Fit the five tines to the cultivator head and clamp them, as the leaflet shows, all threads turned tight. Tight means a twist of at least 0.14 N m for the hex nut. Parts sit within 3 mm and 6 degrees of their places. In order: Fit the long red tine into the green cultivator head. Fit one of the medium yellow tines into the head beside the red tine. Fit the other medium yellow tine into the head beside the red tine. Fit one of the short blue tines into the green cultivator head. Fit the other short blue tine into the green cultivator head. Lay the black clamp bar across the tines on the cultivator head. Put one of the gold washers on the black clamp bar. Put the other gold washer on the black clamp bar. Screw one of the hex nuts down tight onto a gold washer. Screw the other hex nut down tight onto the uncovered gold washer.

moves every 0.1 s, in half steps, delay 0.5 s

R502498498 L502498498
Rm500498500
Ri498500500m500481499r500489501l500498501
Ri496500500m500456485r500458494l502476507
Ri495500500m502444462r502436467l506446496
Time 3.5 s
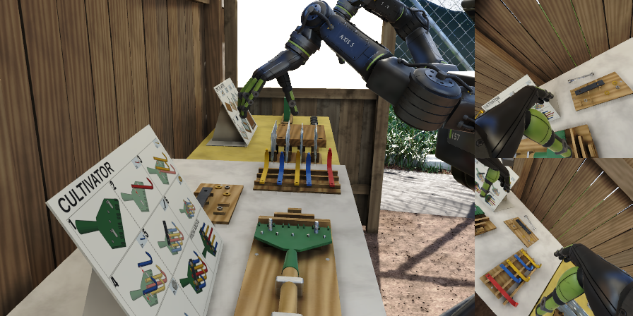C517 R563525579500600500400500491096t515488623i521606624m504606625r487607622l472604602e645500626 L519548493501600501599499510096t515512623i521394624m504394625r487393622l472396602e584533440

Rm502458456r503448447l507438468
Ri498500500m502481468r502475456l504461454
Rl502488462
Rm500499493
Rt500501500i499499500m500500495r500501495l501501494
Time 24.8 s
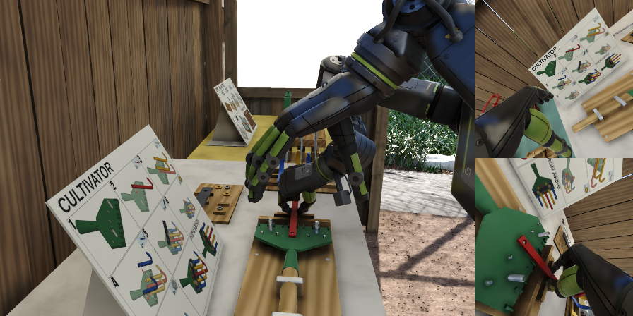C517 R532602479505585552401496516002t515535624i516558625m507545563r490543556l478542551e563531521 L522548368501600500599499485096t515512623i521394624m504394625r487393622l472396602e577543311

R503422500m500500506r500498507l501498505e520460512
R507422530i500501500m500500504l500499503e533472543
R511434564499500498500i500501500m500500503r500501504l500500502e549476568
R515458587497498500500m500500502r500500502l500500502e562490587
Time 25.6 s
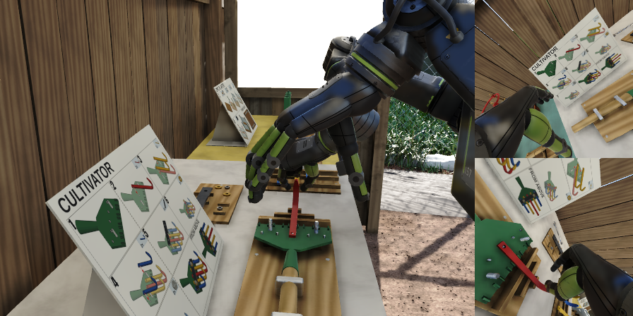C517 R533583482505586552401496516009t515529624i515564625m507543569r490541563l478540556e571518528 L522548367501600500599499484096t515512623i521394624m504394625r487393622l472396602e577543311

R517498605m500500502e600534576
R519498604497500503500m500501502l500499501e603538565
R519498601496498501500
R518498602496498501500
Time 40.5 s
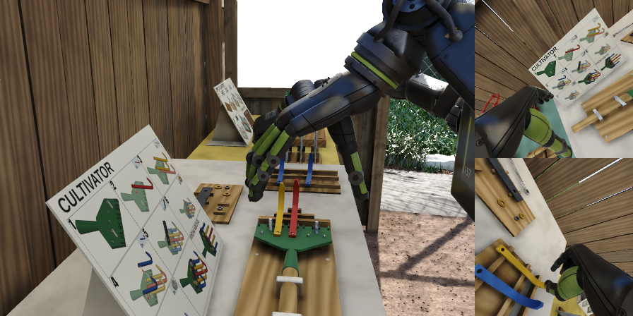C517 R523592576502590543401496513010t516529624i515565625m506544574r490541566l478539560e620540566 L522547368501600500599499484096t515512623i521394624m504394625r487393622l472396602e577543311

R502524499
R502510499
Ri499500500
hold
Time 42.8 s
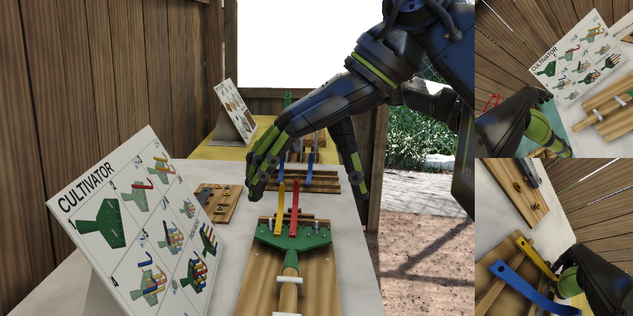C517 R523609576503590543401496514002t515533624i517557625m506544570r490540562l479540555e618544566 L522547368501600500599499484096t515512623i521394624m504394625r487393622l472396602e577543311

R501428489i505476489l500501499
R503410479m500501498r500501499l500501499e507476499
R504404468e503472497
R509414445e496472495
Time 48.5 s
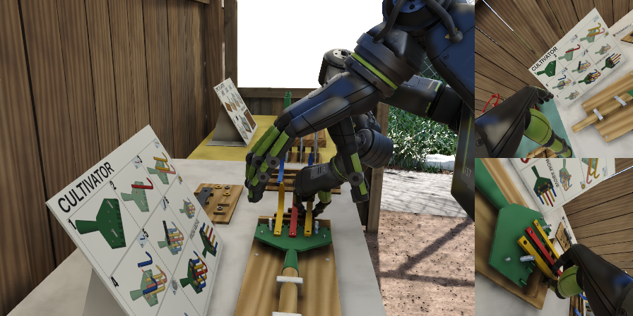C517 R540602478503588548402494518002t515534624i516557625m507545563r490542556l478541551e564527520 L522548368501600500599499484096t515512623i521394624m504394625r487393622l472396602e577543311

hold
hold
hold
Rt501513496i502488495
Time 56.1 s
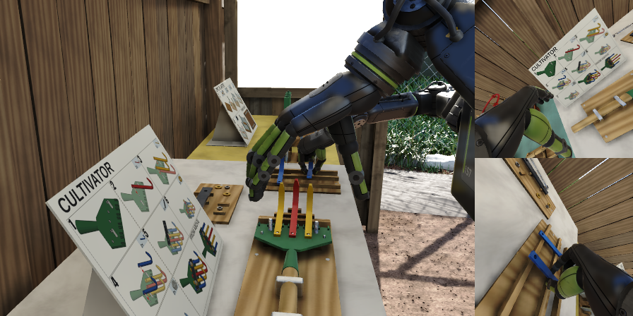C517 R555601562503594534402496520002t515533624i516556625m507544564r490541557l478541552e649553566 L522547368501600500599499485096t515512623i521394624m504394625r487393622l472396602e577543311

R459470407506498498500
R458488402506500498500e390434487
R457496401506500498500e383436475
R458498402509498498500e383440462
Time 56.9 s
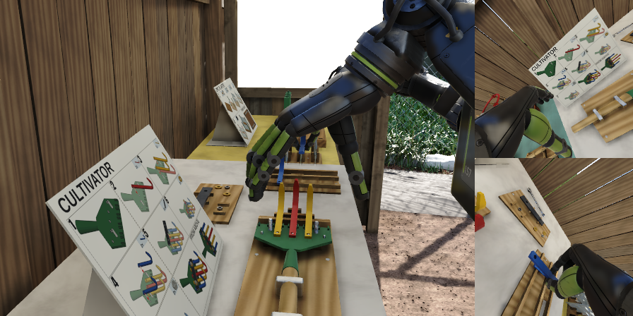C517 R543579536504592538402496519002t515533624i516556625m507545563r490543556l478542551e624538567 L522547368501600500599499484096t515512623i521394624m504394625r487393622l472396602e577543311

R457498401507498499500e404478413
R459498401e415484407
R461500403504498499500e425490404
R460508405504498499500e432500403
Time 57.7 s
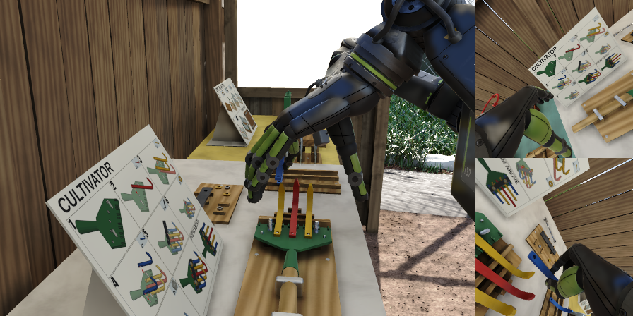C517 R522579490505587549401497516002t515533624i516556625m507545563r490543556l478542551e573520532 L522548368501600500599499485096t515512623i521394624m504394625r487393622l472396602e577543311

R496554493
R500532500
R504512502500500500500
hold
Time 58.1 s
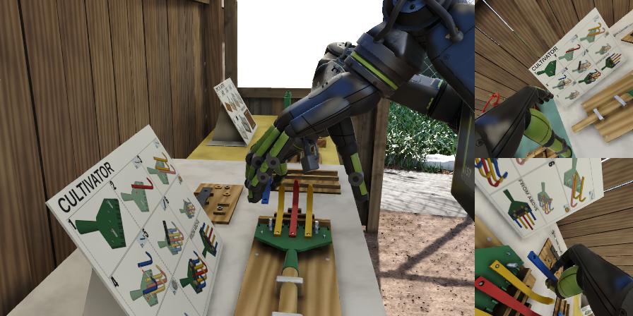C517 R515589473505586550401497515002t515533624i516556625m507545563r490543556l478542551e562526516 L522548367501600500599499485096t515512623i521394624m504394625r487393622l472396602e577543311

hold
hold
hold
hold
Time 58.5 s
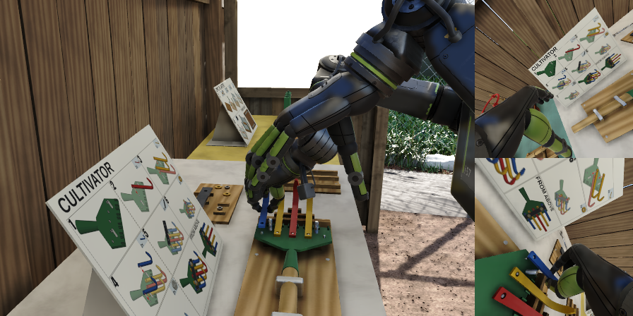C517 R515597472504586550401496515002t515533624i516556625m507545563r490543556l478542551e560530514 L522548368501600500599499484096t515512623i521394624m504394625r487393622l472396602e577543311

R503496503
R504496505
hold
hold
R501498502
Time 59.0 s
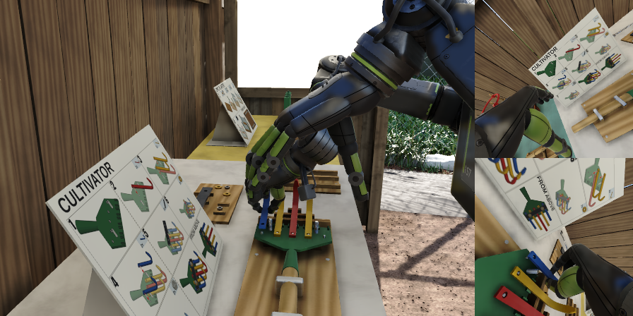C517 R515597472505586550401497515002t515533624i516556625m507545563r490543556l478542551e560531514 L522548368501600500599499485096t515512623i521394624m504394625r487393622l472396602e577543311

hold
R503508500503502503500
R503516500504502505500
R500516503
R497512505
R499510506
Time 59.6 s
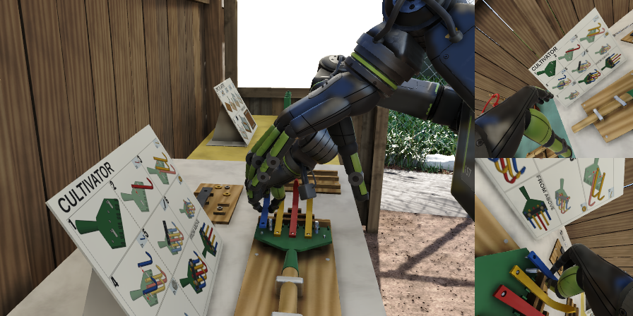C517 R515597473505586550401497515002t515533624i516556625m507545563r490543556l478542551e560531514 L522548368501600500599499484096t515512623i521394624m504394625r487393622l472396602e577543311

R503508503
R503506500503500500500
R503504497506500501500
R502504499506500501500
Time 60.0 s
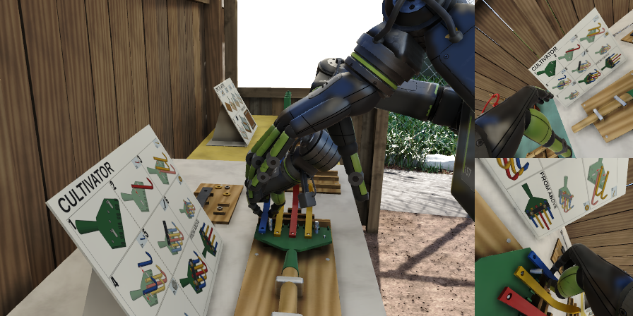C517 R515600473503586552401494516002t515533624i516556625m507545563r490543556l478542551e559533513 L522548368501600500599499484096t515512623i521394624m504394625r487393622l472396602e577543311

R501502502504500499500
R503500503
hold
hold
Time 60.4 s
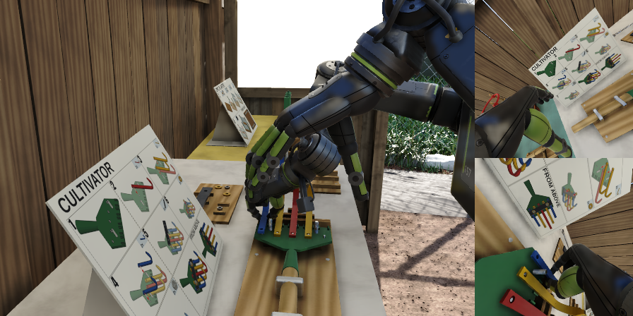C517 R515603473504585553401494516002t515533624i516556625m507545563r490543556l478542551e559534512 L522548368501600500599499484096t515512623i521394624m504394625r487393622l472396602e577543311

Rt501514496i502488496
Rt499500500i500499500
R501496502t500498500i500502500e501492494
R501492502t500496500i499504500
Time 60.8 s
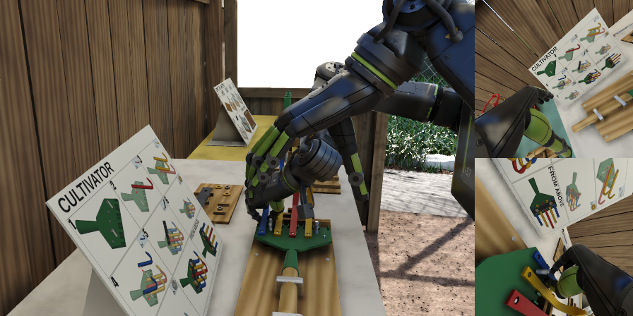C517 R515603473504583555401494516002t515533624i516556625m507545563r490543556l478542551e558534511 L522548368501600500599499485096t515512623i521394624m504394625r487393622l472396602e577543311

R503476497t500495499i499507499m500500502r500499502l500499501
R502458493t500496500i499507500m500498506r501497503l500500503
R501436492t500499500m500499504r500498506l500499504
R503420497t500501500i500502500m500499507r500499504l501497504
R508418525t500502500r500500503l501498505e523452528
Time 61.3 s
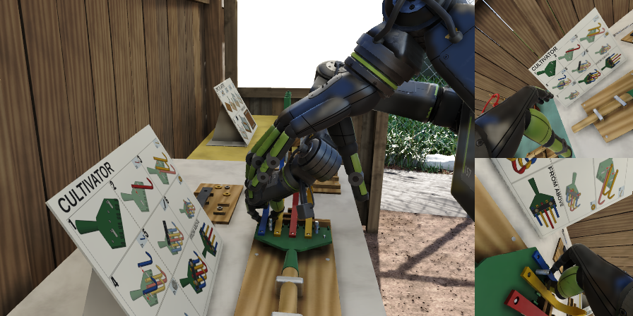C517 R514603473504583555401494516007t515530624i516558625m507545563r490543556l478542551e559533511 L522548368501600500599499485096t515512623i521394624m504394625r487393622l472396602e577543311

R514426554497500500500m500500505r500500502e535456554
R518450584494500499500r500500502e547470581
R521478600493500501500m499500502r500500502l500500502
R523492606491500502500r500500502
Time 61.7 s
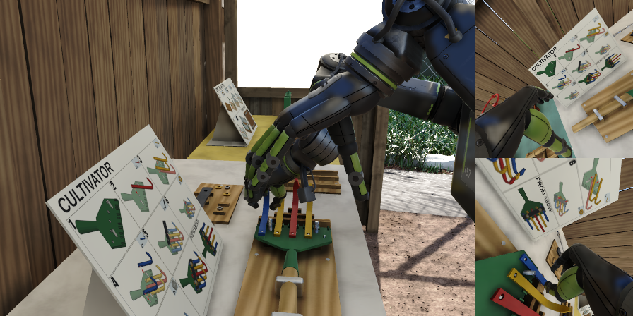C517 R514590472504583555401494516012t515527624i515565625m507544568r490540561l478540555e560527511 L522548368501600500599499484096t515512623i521394624m504394625r487393622l472396602e577543311

R522498604491498502500r500500502
R522498604490498501500m500500501r500500502
R522498604490500501500e584516586
R522496604490500501500e590518576
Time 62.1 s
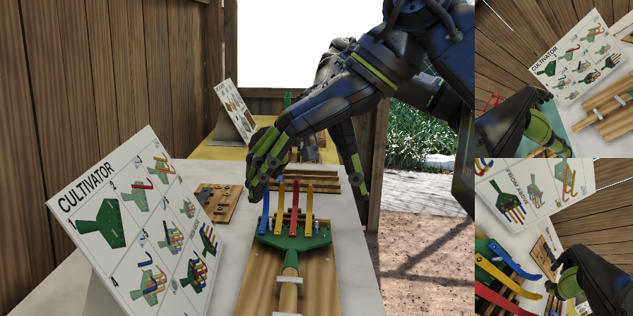C517 R518580487504585552401495516011t515529624i515565625m507543573r490540564l478539559e570520528 L522548368501600500599499484096t515512623i521394624m504394625r487393622l472396602e577543311

R523496603490498501500e593526568
R523498606491498502500
R522498604491500502500
R522496604490500501500
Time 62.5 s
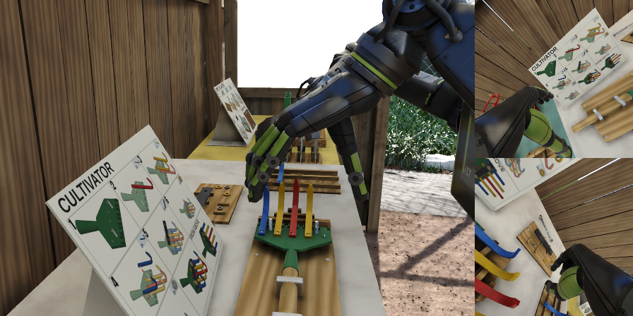C517 R522580510502589546401495515011t515529624i515565625m506543574r490540566l478539560e587524548 L522548368501600500599499484096t515512623i521394624m504394625r487393622l472396602e577543311

R522496604491498502500
R520500603493498501500
R521506600494500499500
R519522591496500501500
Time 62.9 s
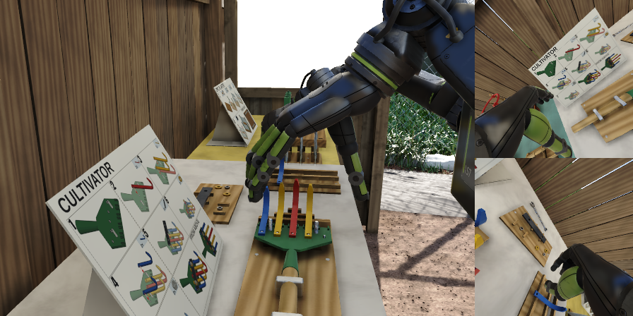C517 R526580529501592540401495514011t515529624i515565625m506543574r490540566l478539560e602529559 L522548368501600500599499484096t515512623i521394624m504394625r487393622l472396602e577543311

R516538575
R511546548
R504544520
R501528504
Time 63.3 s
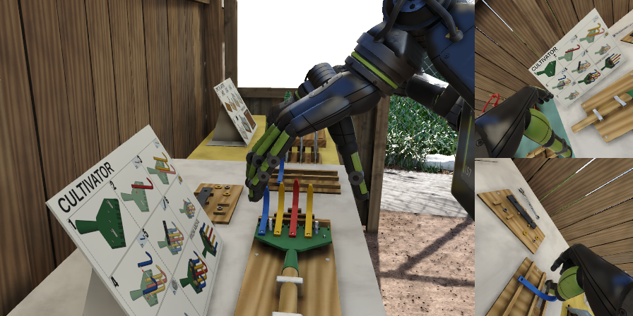C517 R531580552501594534401496514011t515529624i515565625m506543574r490540566l478539560e621538566 L522547368501600500599499484096t515512623i521394624m504394625r487393622l472396602e577543311

hold
hold
hold
hold
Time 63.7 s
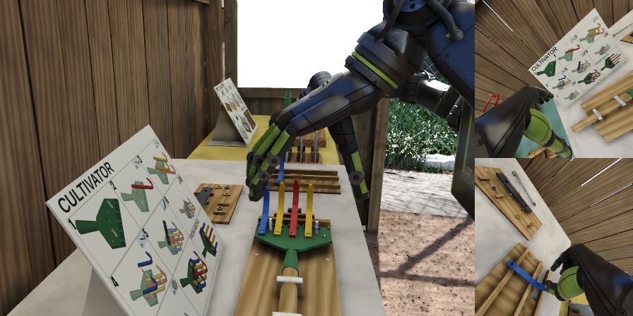C517 R534590566501595532401496514011t515529624i515565625m506543574r490540566l478539560e631544568 L522547368501600500599499485096t515512623i521394624m504394625r487393622l472396602e577543311

hold
R500498497
hold
R500498497
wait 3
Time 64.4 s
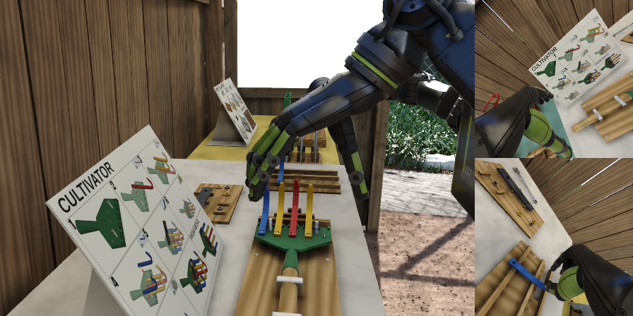C517 R534591566501595532401496514011t515529624i515565625m506543574r490540566l478539560e631545568 L522547368501600500599499484096t515512623i521394624m504394625r487393622l472396602e577543311

R501514502
R501532502
R501546502
R501552502503502500500e496500498
R503550500
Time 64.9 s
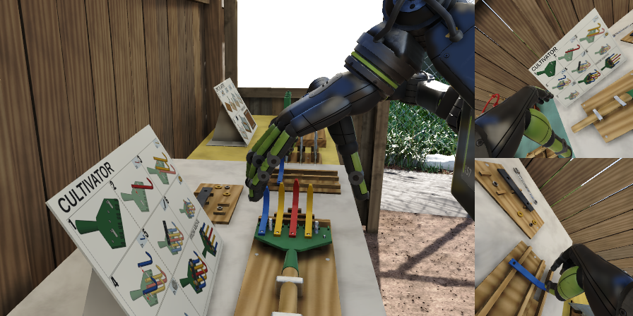C517 R533591566501595533401496514011t515529624i515565625m506543574r490540566l478539560e631545568 L522547368501600500599499484096t515512623i521394624m504394625r487393622l472396602e577543311

R502544499
R502536499
R500524500
hold
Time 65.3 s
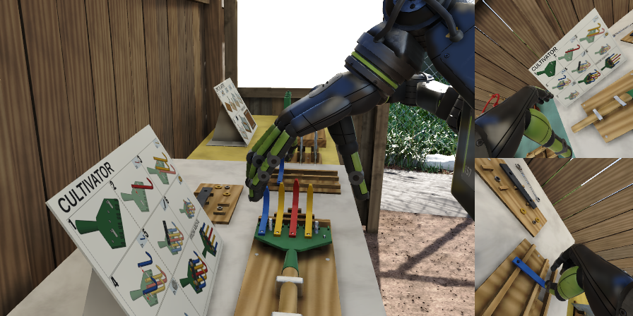C517 R533599566501594533401496514011t515529624i515565625m506543574r490540566l478539560e630545568 L522547368501600500599499484096t515512623i521394624m504394625r487393622l472396602e577543311

R502502499
hold
hold
Rt500504500i500496500
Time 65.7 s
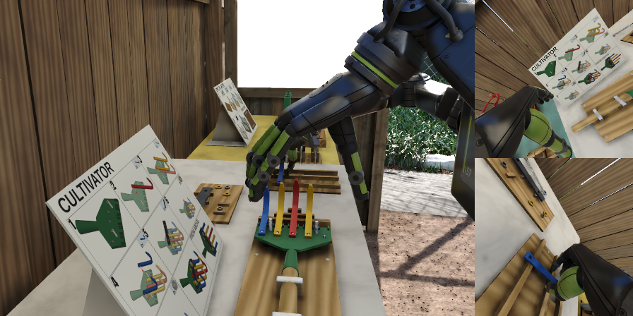C517 R534607566501594534401496515011t515529624i515565625m506543574r490540566l478539560e629546568 L522547368501600500599499485096t515512623i521394624m504394625r487393622l472396602e577543311

hold
Rt500504500
Rt500504500i500496500
Rt500504500i500496500
Rt500504500i500496500
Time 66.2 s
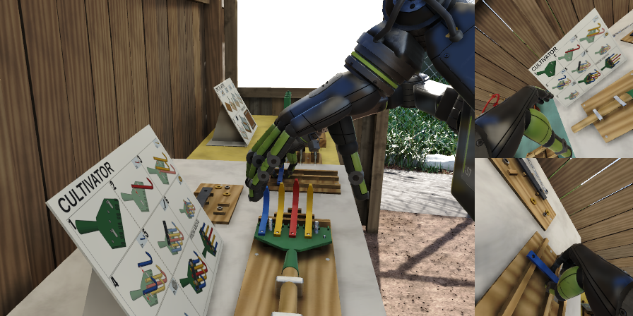C517 R534609566501594534401496515011t515529624i515565625m506543574r490540566l478539560e629546568 L522547368501600500599499484096t515512623i521394624m504394625r487393622l472396602e577543311

Rt500502499i500498499
Rt501507498i501493498m500500498r500500498l501500498
Rt501511496i502489496m500500497r500500497
Rt501512496i502488496l501500497
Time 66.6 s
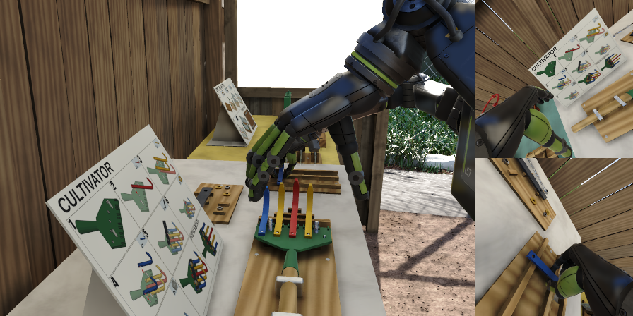C517 R534609566501594534401496515004t515533624i515561625m506543574r490540566l478539560e629546568 L522547368501600500599499484096t515512623i521394624m504394625r487393622l472396602e577543311

Rt501513496i502488496m500500497r500500497l501500497
Rm500500497r500500497
Rm500500497r500500497l501500498
Rm500500497r500500497l500500498
hold
R502494499t501515495i502485495m500500497r500501497l500500498
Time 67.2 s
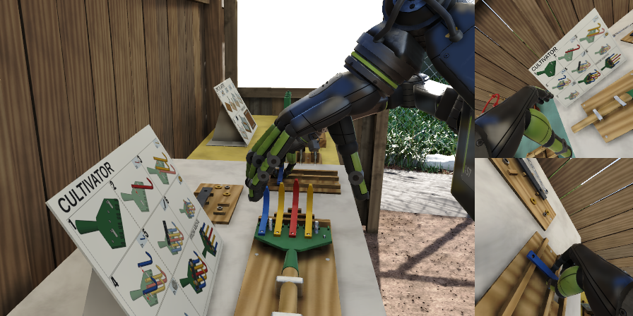C517 R534609566501594534401496515001t515535624i516559625m506544572r490540564l479539558e629546568 L522547368501600500599499484096t515512623i521394624m504394625r487393622l472396602e577543311

R500484497t502523491i504478491m500500497l500501498
R499470496t503524490i505477489m500500497
R499450493t503525490i505476489m500500497r499501499l500501499
R501428489t503525490m500501498l500501499
R502412480
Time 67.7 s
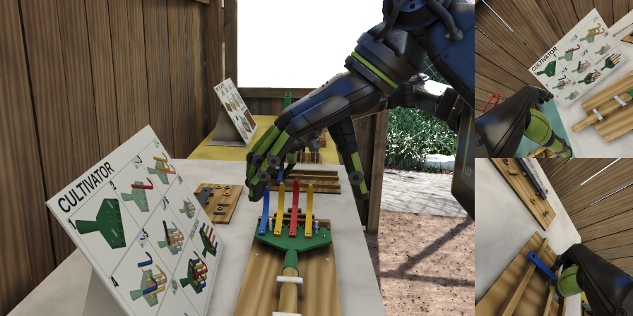C517 R534609566501594534401496515001t515535624i516559625m506544568r490540560l479539554e629546568 L522547368501600500599499484096t515512623i521394624m504394625r487393622l472396602e577543311

R503406469m500501499r500501499l500501499
R508414444502500499500
R510432421504500499500e472468495
R513458403506500498500e460464492
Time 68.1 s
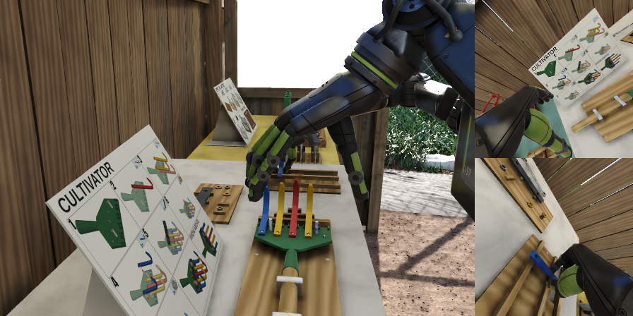C517 R533603565501594534401496515001t515535624i516558625m506544564r490541557l479540552e629546568 L522547368501600500599499485096t515512623i521394624m504394625r487393622l472396602e577543311

R515482396506500498500e453466490
R518496394506500498500e439466483
R518498394507502499500e430460478
R517498392507502499500
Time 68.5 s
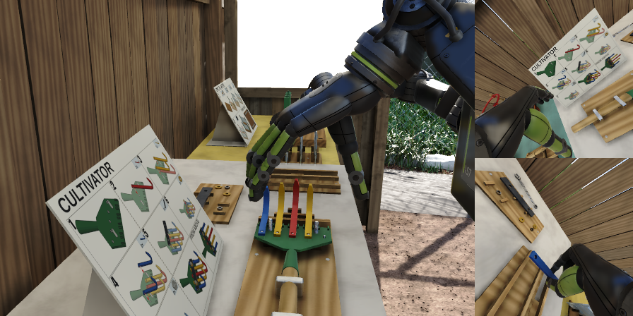C517 R534585558501594534401496515002t515535624i516558625m506545563r490542556l478541551e628543568 L522547368501600500599499485096t515512623i521394624m504394625r487393622l472396602e577543311

R517500392509500498500
R517500392509500498500
R517498392507502496500e397454429
R517498392506502498500e401454416
